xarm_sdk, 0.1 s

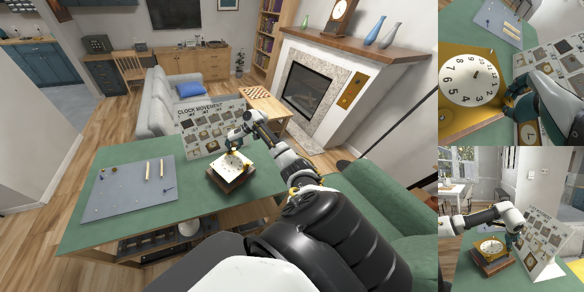R 462 -440 101, -1 -1 -100, 61 79 -1, 17, tips 14 30 124, 24 61 126, 6 62 125, -10 42 56, -22 41 51. Base. Head -35 46. Camera 56 -52 698, 57 -40 -72, -58 -81 0
arm.set_servo_cartesian([462.3, -440.5, 101.0, -179.4, 0.0, 142.2])
arm.set_gripper_position(150)
arm.move_thumb(14.4, 29.7, 124.4)
arm.move_index(23.8, 61.4, 125.7)
arm.move_middle(5.9, 61.8, 125.2)
arm.move_ring(-9.8, 42.0, 56.1)
arm.move_little(-21.6, 41.3, 51.2)
base.move(0.0, 0.0, 0.0)
head.move(-35.5, 45.8)

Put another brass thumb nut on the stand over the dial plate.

arm.set_servo_cartesian([462.4, -440.3, 100.4, -180.0, 0.3, 119.2])
arm.set_gripper_position(17)
arm.move_thumb(15.9, 44.2, 120.4)
arm.move_index(22.1, 52.9, 123.3)
arm.move_middle(5.5, 55.0, 122.0)
arm.move_ring(-10.0, 41.6, 56.5)
arm.move_little(-21.2, 41.3, 51.2)
base.move(0.1, 0.0, 0.0)
